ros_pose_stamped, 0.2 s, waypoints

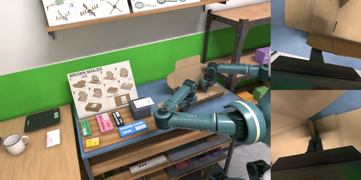R 606 27 797, 23 1 -97, 8 -100 0, 2. L 429 263 803, 10 2 -99, 16 -99 0, 0. Base. Camera -456 748 1630, 82 -17 -54, -26 -96 -8
right_pose: {position: {x: 0.6056, y: 0.0269, z: 0.7968}, orientation: {x: -0.993, y: -0.042, z: -0.114, w: 0.003}}
right_gripper: {position: 0.0023}
left_pose: {position: {x: 0.4291, y: 0.2628, z: 0.8034}, orientation: {x: -0.996, y: -0.078, z: -0.051, w: 0.005}}
left_gripper: {position: 0.0000}
base: {forward: 0.0000, left: 0.0000, turn_left: 0.000}

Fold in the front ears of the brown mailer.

right_pose: {position: {x: 0.6064, y: 0.0275, z: 0.7878}, orientation: {x: -0.993, y: -0.042, z: -0.114, w: 0.002}}
right_gripper: {position: 0.0000}
left_pose: {position: {x: 0.4573, y: 0.2731, z: 0.8061}, orientation: {x: -0.996, y: -0.078, z: -0.048, w: 0.006}}
left_gripper: {position: 0.0003}
base: {forward: -0.0001, left: 0.0000, turn_left: 0.000}
